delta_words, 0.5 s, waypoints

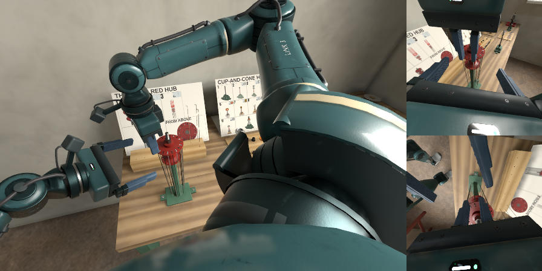R -140 349 332, 3 100 3, -55 -1 84, 22. L -163 346 285, 67 34 66, 63 21 -75, 110. Base. Head -55 43. Camera 659, 0 68 73, 100 0 0

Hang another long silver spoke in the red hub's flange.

R right 4 up 50 away 7 cw 2 B500500500 E500500
